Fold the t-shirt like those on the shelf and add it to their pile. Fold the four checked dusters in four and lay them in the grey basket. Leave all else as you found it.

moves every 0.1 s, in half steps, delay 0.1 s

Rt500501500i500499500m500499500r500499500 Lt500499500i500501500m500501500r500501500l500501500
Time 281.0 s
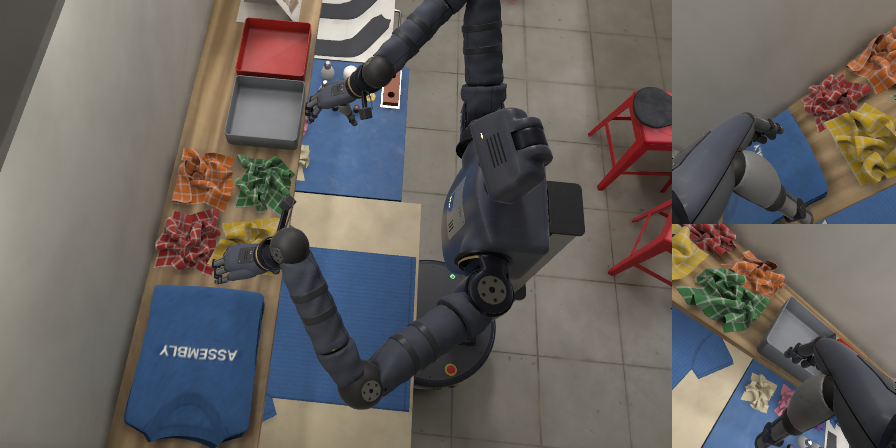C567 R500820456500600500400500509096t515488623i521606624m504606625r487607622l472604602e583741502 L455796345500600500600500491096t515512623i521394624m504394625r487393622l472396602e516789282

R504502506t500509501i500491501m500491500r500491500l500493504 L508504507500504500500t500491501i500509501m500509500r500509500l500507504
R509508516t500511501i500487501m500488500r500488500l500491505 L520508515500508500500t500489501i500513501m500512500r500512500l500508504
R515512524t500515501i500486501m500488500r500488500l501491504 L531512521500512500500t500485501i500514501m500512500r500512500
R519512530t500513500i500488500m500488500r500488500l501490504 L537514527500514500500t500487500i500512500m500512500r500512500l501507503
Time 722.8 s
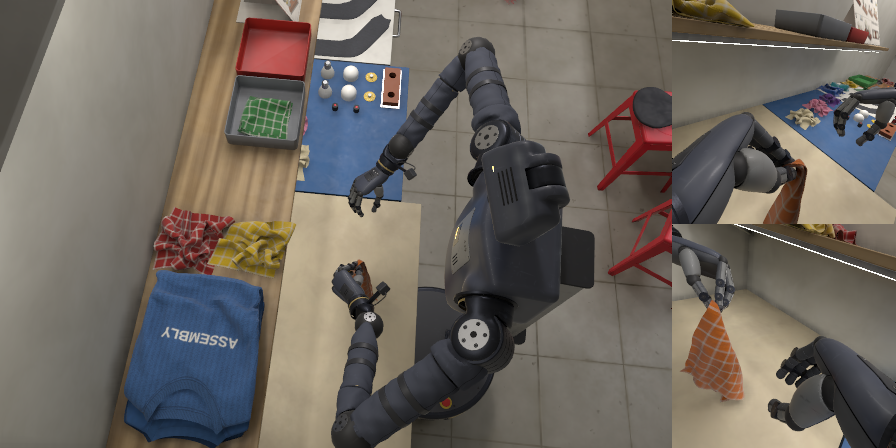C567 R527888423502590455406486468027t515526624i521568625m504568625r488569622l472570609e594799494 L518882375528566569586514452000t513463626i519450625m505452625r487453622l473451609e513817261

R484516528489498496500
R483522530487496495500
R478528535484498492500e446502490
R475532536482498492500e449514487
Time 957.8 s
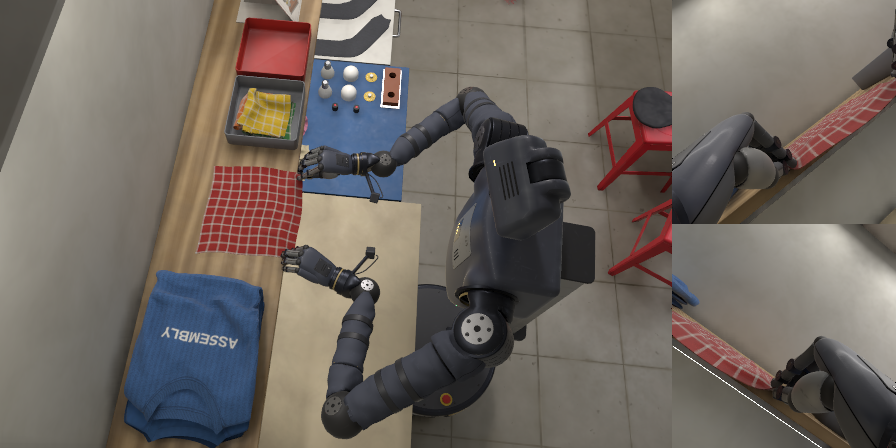C567 R481844427416554495446416494000t514543625i522552626m503548625r487547622l472549609e598833480 L474845370429562534555579471000t510452622i521452625m503447628r488453621l473451609e508812270

R506482500503494486500 L508480501499500497500t505496498i499504498
R508480501500494487500t503518494m502495498 L509478499499500496500t505494498i499505498m501508496
R508480501500494487500t502518494i498487495 L511478499499500496500t505493498i499506498
R508478501502492488500 L508476501499500496500t506492498
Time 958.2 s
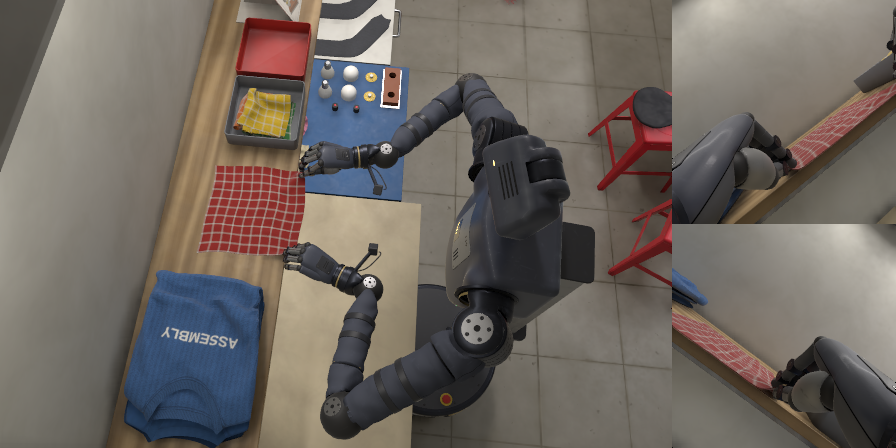C567 R482840428422562492439421491000t514543625i522553626m504549626r487547622l472549609e596826486 L476841370430564533557577471000t511452622i521453625m503447628r488452621l473451609e507811270

R508474501501492490500t502517493 L506472502498500495500t506491497i499507497m502508496e490480503
R508470503499494489500 L506470502496500492500t505490496m502509496e490476505
R507468504499494489500 L507468504497500490500t505489496i498508497e490476505
R507468504501492492500 L507468504497500490500
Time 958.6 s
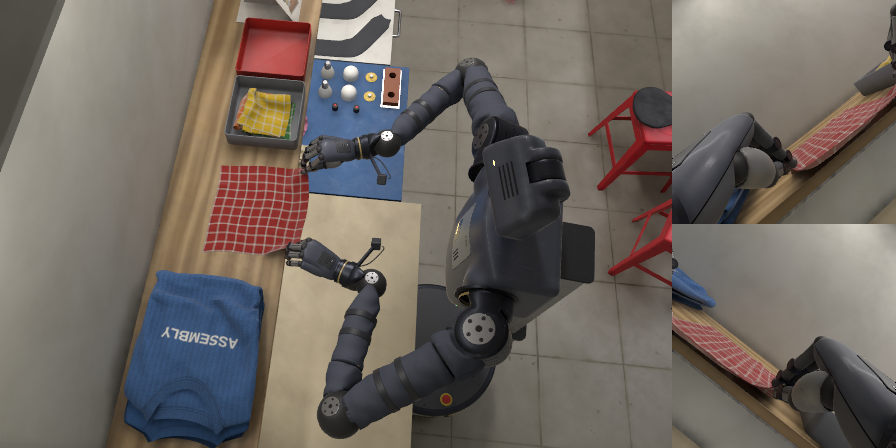C567 R484835428428568489433427487000t515543625i522553626m504549626r487547622l472549609e595816491 L478835371434568532561574470000t511452623i522453625m503447628r488452621l473451609e506808270

R508468503501492492500t502517494 L508468503496500492500
R506472502501494492500 L508472503498498493500m501509495
R503478503500496494500 L505478504498498493500t506490496
R501486503 L503488503
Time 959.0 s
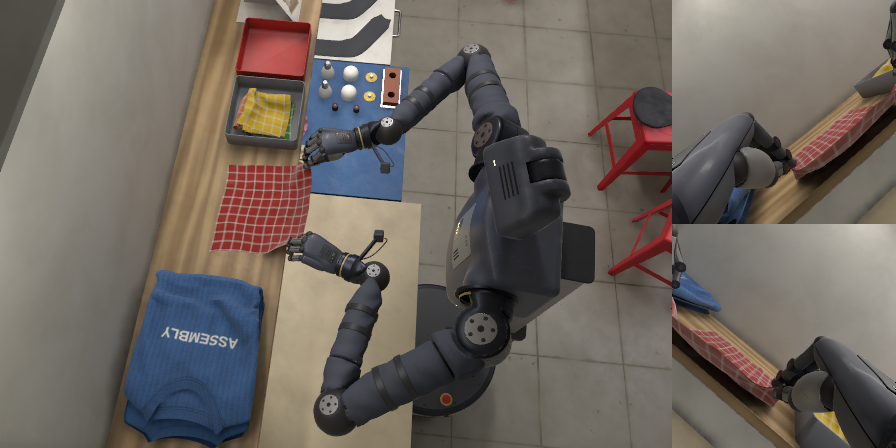C567 R486828429433573485429431484000t515543625i522553626m504549626r487547622l472549609e594807494 L479829372438572530565569469000t511452623i521452625m503447628r488452621l473451609e504803271

hold
hold
R501500498
hold
Rt502516494
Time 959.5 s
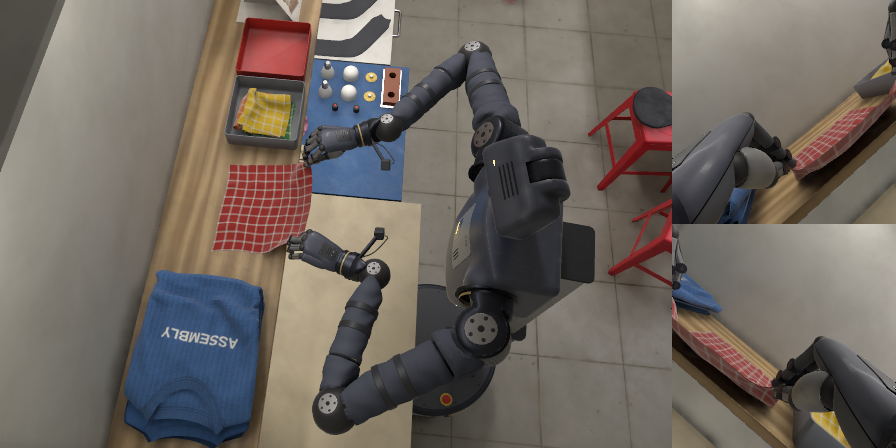C567 R486827429433573485429432483000t515543625i522553626m504549626r487547622l472549609e594805495 L480827372438573530566568469000t511452623i521452625m503447628r488452621l473451609e503803272

R501500498
hold
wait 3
R504486501501498496500 L502486501499500496500
R504472501501496490500 L501470503496498492500
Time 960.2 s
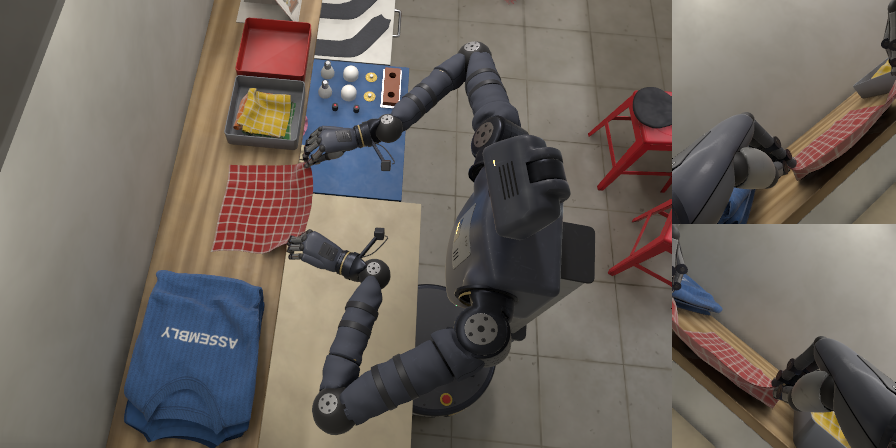C567 R486827428434573485429432483000t515543625i522553626m504549626r487547622l472549609e594805495 L480827372439573529566568468000t511452623i521452625m503447628r488452621l473451609e503803272

R503462503502496488500 L503460503493498489500e485464512
R504456506505496487500 L506456506494498487500e482456515
R507452504505494485500 L506452506494498485500
R508450503503494484500 L506450506494498485500
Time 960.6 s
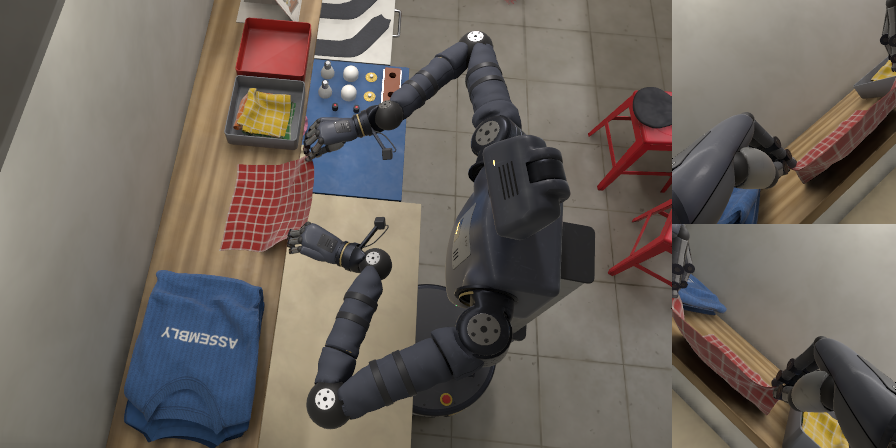C567 R487818429441580485423439479000t515543625i522553626m504549626r487547622l472549609e593797497 L481819373445579525572561467000t511452623i521452625m503447628r488452621l473451609e501796274

R507450504503496484500 L507450504494498487500
R505454504505496487500 L507452504494498487500
R506454502504494489500 L507452504496498488500
R508452503501494490500 L505452504495496490500e491460520
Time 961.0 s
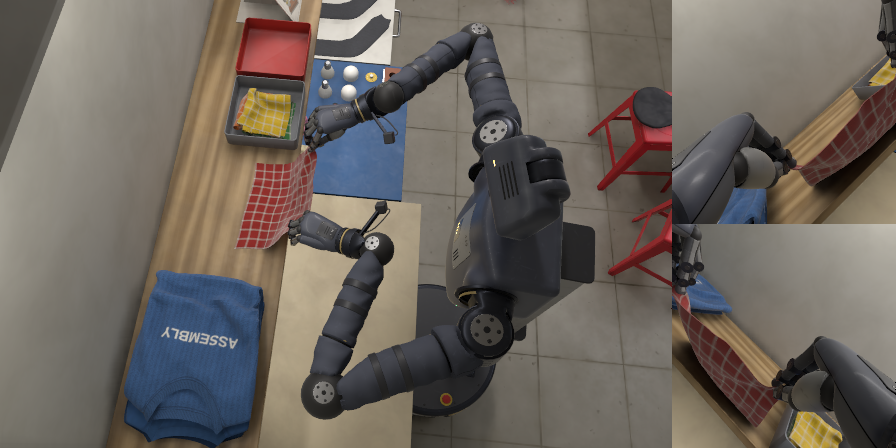C567 R489808430451586485418448474000t514543625i522553627m504549626r487547622l472549609e592791498 L483808374453586521579551465000t511452623i521452625m503447628r488452621l473451609e498788278

R507450504503496491500 L506450506494496492500
R507448504503496491500 L508446507496498492500
R508448503503494491500 L507448504496498492500
R508450503503496491500 L508452503496498492500e497460514
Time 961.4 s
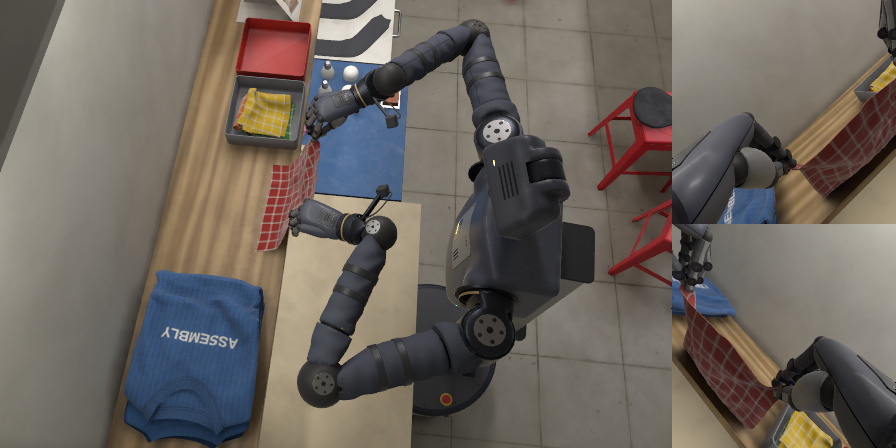C567 R491797431458589485416455470000t514543625i522553627m504549626r487547622l472549609e589788498 L484797375459589517582545466000t511452622i521452625m503447628r488452621l473451609e497780282

R508456503503496492500 L508456503498498493500
R509462503502496494500 L509462505498498493500
R509474503502498494500 L509472505498498493500
R509484505502498494500 L509482505498500495500
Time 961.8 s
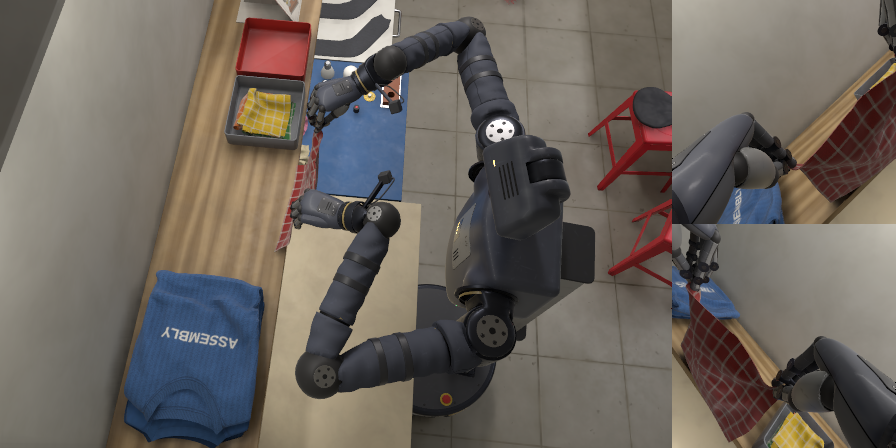C567 R493788432463592486414460467000t514543625i522553627m504549626r487547622l472549609e585785498 L486788375463592515585539466000t511452622i521452625m503447628r488452621l473451609e496772286

R511494506502500494500 L511496506498500495500
R511504506501500496500 L511504506
R513512505501500496500 L513512506499500497500
R515518505501500496500 L514518507499500497500
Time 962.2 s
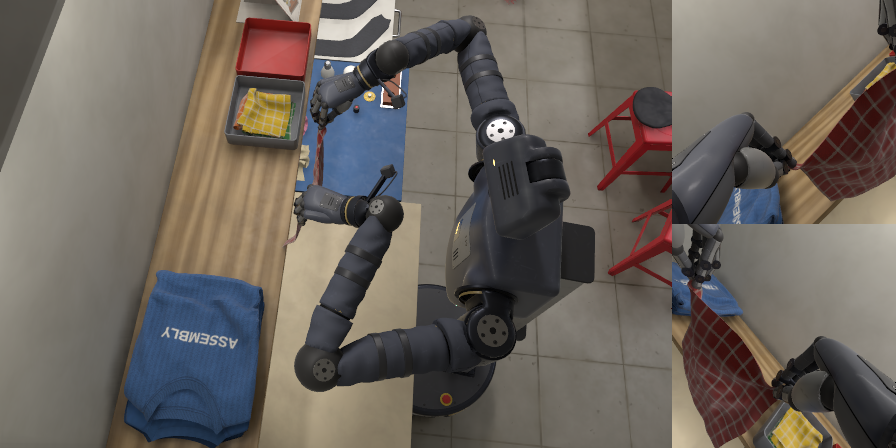C567 R495788433466593487413464466000t514543625i522553627m504549626r487547622l472549609e586784498 L489788377466593513587536466000t511452622i521452625m503447628r488452621l473451609e496770288

R513522506 L513520506499500497500
R511524506501500498500 L513524506
R511526506 L511528506
R509530505 L509532505
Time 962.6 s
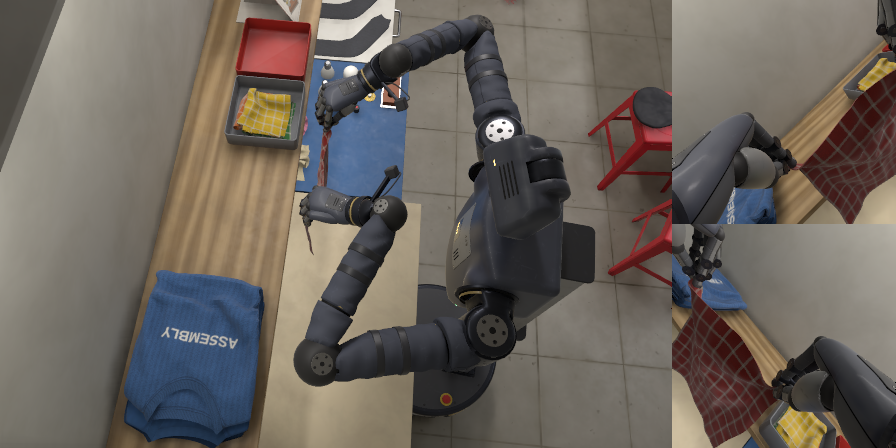C567 R498793434468594488412466466000t514543625i522553627m504549626r487547622l472549609e590784498 L492793378468594513587535465000t511452622i521452625m503447628r488452621l473451609e495772291

R508538507 L507536504
R509544505499500502500 L509542505
R507548504 L509548505e498520506
R507552504 L509554505502500501500
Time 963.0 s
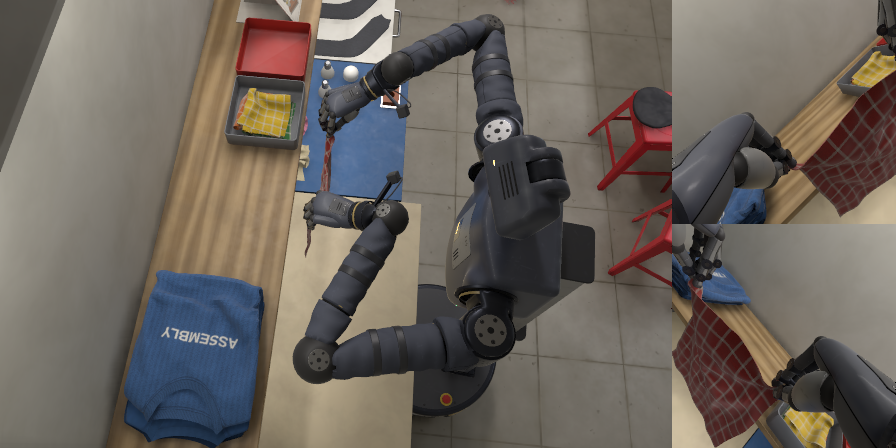C567 R500801436467594488413465466000t514543625i522553627m504549626r487547622l472549609e597784498 L493801379468594513587535465000t511452622i521452625m503447628r488452621l473451609e494777293

R509558505499500502500 L507558504
R509562505 L507562504499500502500
R507564504 L507566504499500502500
R507568504499500502500 L507568504501500503500e503536510
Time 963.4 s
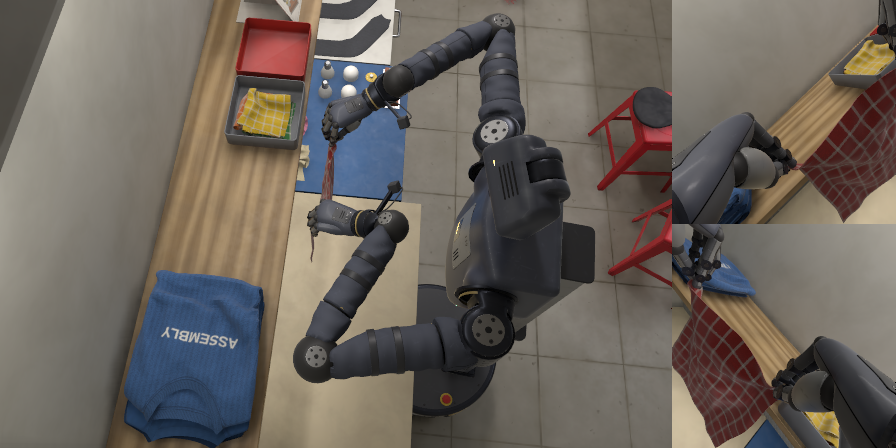C567 R502814437467593487413464466000t514543625i522553627m504549626r487547622l472549609e603783498 L495815381467593513587536465000t511452622i521452625m503447628r488452621l473451609e494784294

R506570506 L507568504e502534505
R506568506499500502500 L507568504e504536508
R506568506499500502500 L507570504501500503500e504540506
R505570504499500502500 L505570504e506540506
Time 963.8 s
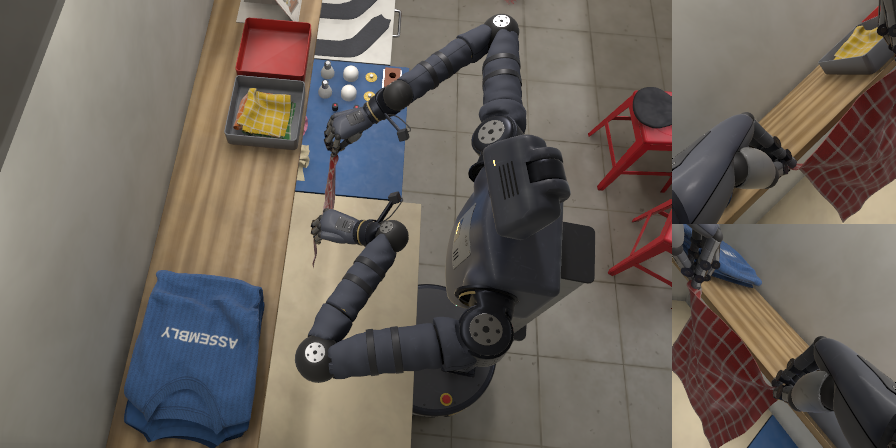C567 R503830438465593487414463466000t514543625i522553627m504549626r487547622l472549609e606783498 L496830382465593514586537466000t511452622i521452625m503447628r488452621l473451609e495792295

R505568504499500502500 L505568504e507540504
R505566504499500502500 L505566504501500503500e508540507
R505562504499500502500 L505562504e508534507
R505560504499500502500 L506560502e509532505
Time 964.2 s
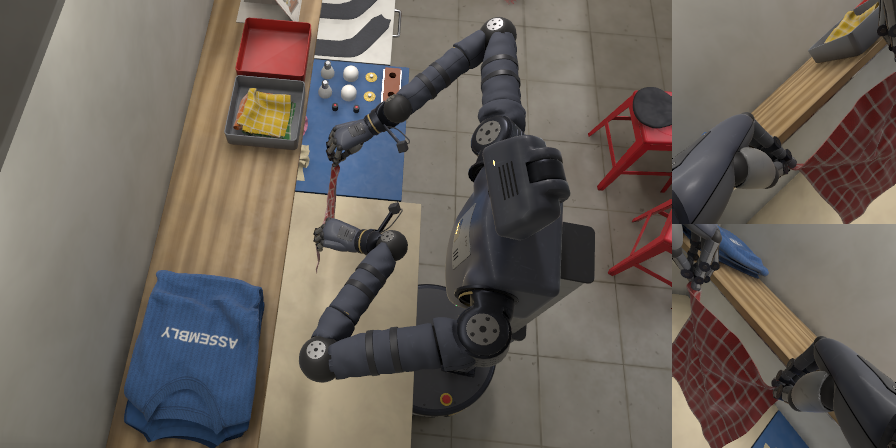C567 R504845439464592486414461467000t514543625i522553627m504549626r487547622l472549609e605786498 L497845383464592515585539466000t511452622i521452625m503447628r488452621l473451609e496801297

R505554504 L506556502e509530505
R503550503499500502500 L505550504501500503500
R504546501 L503544503
R504540501 L504540501
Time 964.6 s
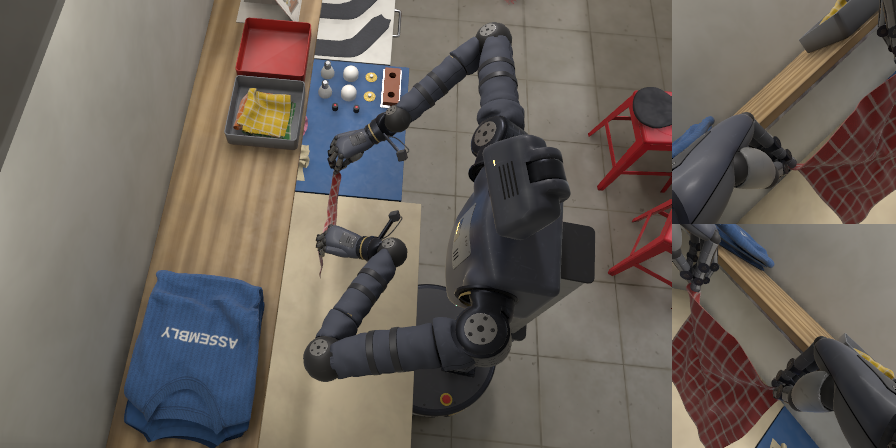C567 R505857440463592485415460467000t514543625i522553627m504549626r487547622l472549609e603790498 L498857384463591515585540466000t511452622i521452625m503447628r488452621l473451609e498808298

R503532503501500503500 L502532501
R501524503 L502524501
R502514501 L502514501e502504507
hold
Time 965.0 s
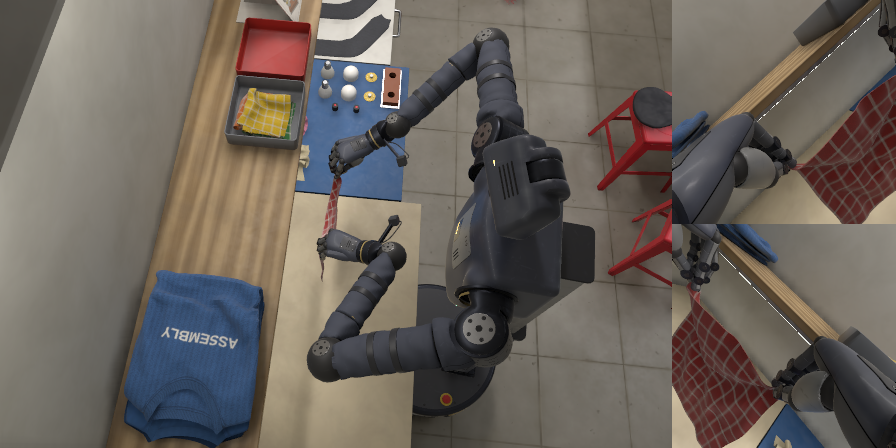C567 R505863440462591485415459467000t514543625i522553627m504549626r487547622l472549609e603794497 L499864384463591515585540466000t511452622i521452625m503447628r488452621l473451609e500813298

hold
hold
hold
hold
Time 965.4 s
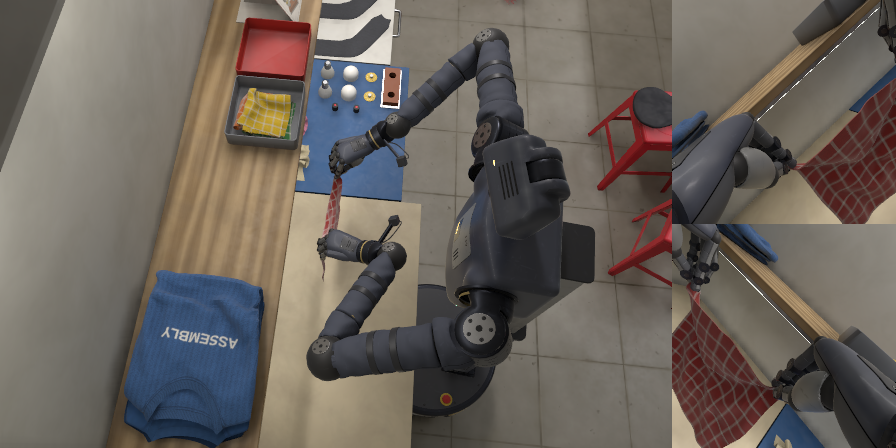C567 R505864440462591485415459467000t514543625i522553627m504549626r487547622l472549609e603795497 L499864384462591515585541466000t511452622i521452625m503447628r488452621l473451609e499812299

hold
L498498499
hold
hold
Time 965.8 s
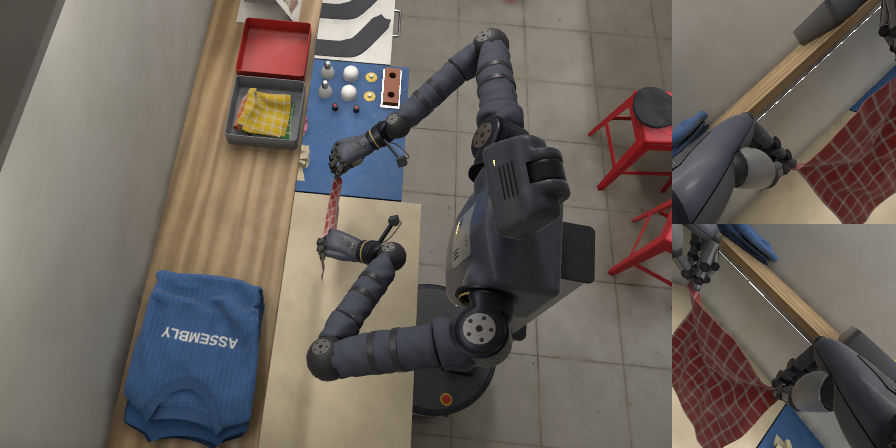C567 R505863440462591485415459467000t514543625i522553627m504549626r487547622l472549609e603795497 L498863384462591515585541466000t511452622i521452625m503447628r488452621l473451609e499812299

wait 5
R498512499 L498514499
R496528501e488514498 L496528499
R494538500e487524495 L494538500
R491542501 L491542501
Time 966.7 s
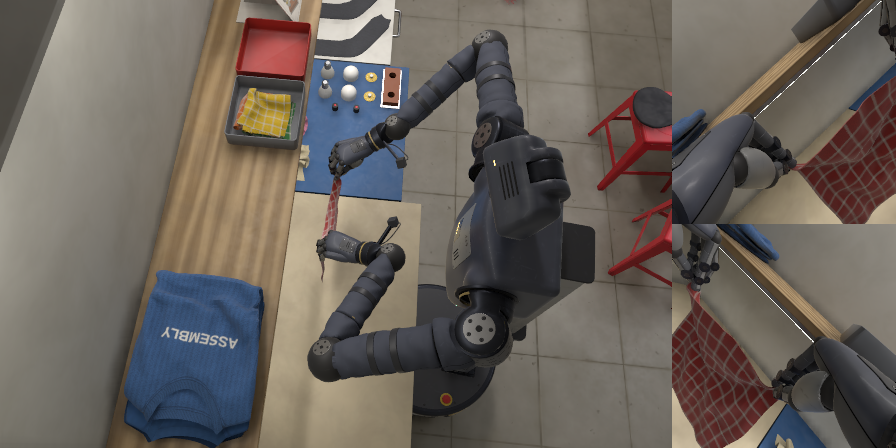C567 R505867440462591485415459467000t514543625i522553627m504549626r487547622l472549609e602796497 L498866384462591515585540466000t511452622i521452625m503447628r488452621l473451609e500813299

R493548502 L492546499
R493546502 L494546500e507516504
R494542500 L496544501e506516506
R496540501 L498540499e509518505
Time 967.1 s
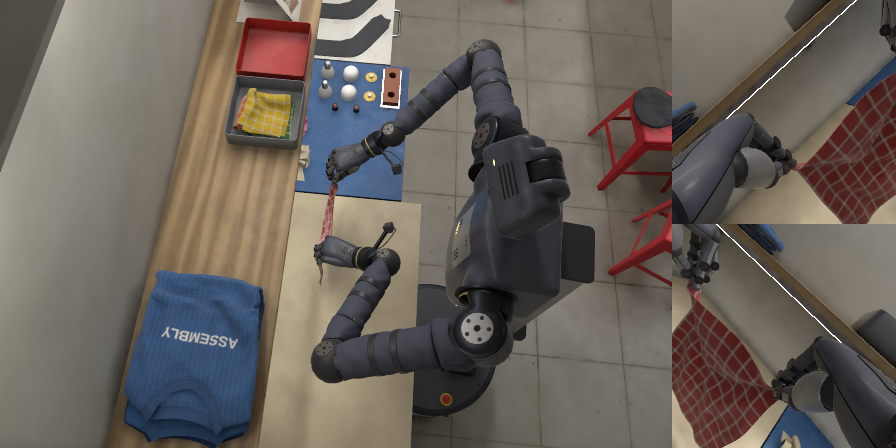C567 R503876441462591485415459467000t514543625i522553627m504549626r487547622l472549609e600804495 L496876384462591515585540466000t511452622i521452625m503447628r488452621l473451609e502817299

R502536501 L501534498e509516505
R507530498 L505530498
R511526498 L511526499
R515522499 L515522499
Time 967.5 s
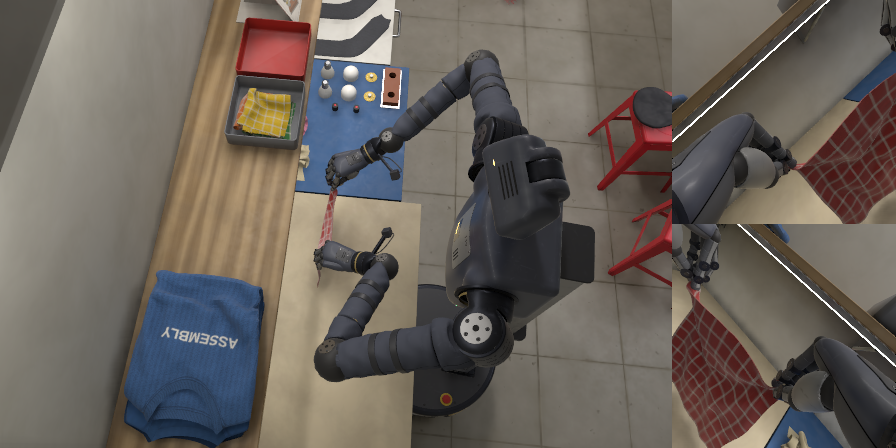C567 R503885441462591485415459467000t514543625i522553627m504549626r487547622l472549609e601811493 L496884384462591515585540466000t511452622i521452625m503447628r488452621l473451609e504821300

R520518498 L520518498
R522514497501500498500 L522514497
R525512496501500496500 L525514496499498497500
R527512496502500494500 L527512496498498495500e506510508
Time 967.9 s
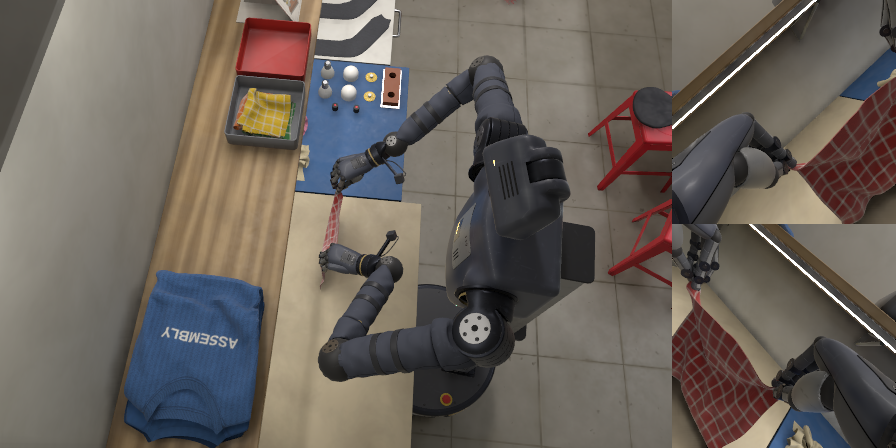C567 R507889440462591486415460467000t514543625i522553627m504549626r487547622l472549609e604814491 L500889384462591515585540466000t511452622i521452625m503447628r488452621l473451609e506825300

R531512496502500494500 L530512498498500493500e504506508
R533514496502500494500 L533514496498500495500
R535518497502500494500 L535518495498500495500
R535524495502500494500 L537522496498500495500
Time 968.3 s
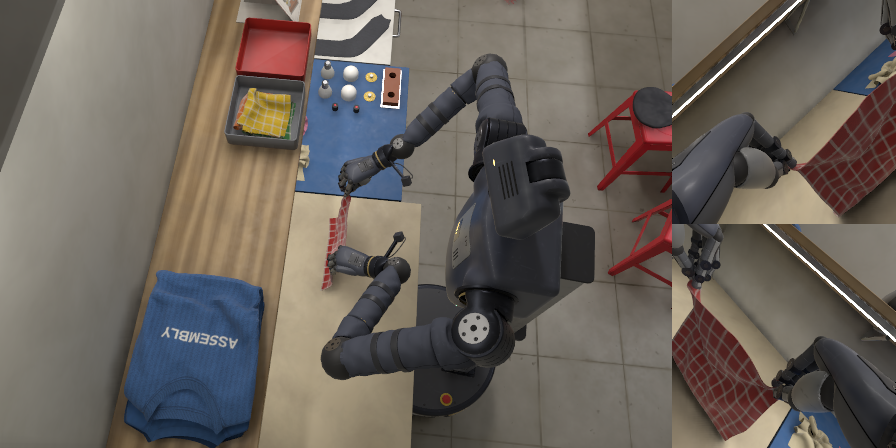C567 R514892439466593487413464466000t514543625i522553627m504549626r487547622l472549609e607813492 L507892383466593513587537466000t511452622i521452625m503447628r488452621l473451609e507827302

R538528494502500494500 L537528496498500495500
R540530495502500494500e511502498 L537530496498500495500
R540532495502500494500 L539532496498500493500
R537534496504500495500 L539534496498500493500e530536493
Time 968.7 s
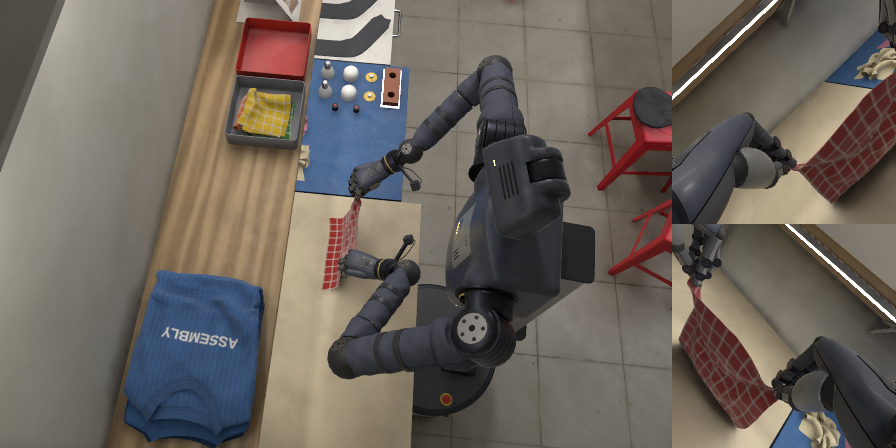C567 R522898438470595488412468466000t514543625i522553627m504549626r487547622l472549609e610813491 L515898382470595512588532465000t511452622i521452625m503447628r488452621l473451609e511833303

R535538495504502493500 L537538496498500493500e532536492
R535540495503502492500 L535540495498500493500e528530497
R535542495503504492500 L533542496498500493500e536534493
R534544495503504492500 L533544496496500492500e539534490
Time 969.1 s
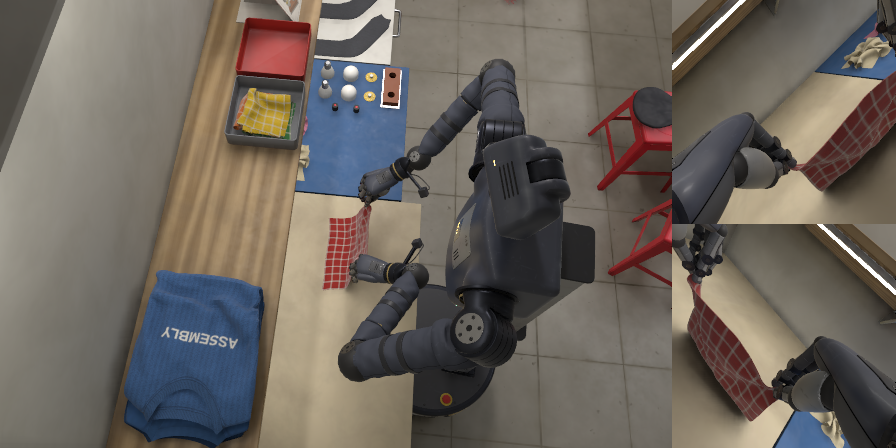C567 R531906437475596491410473466000t514543625i522553627m504549626r487547622l472549609e613816489 L524906381475596510590527465000t511452622i521452625m503447628r488452621l473451609e518840302

R530542498503506492500 L531542496496500492500e531526496
R528538497503506492500 L528538497498500493500e529524495
R525534496503506492500 L524534498498500493500e533526490
R520532496503506492500 L520530498496500492500e525520494
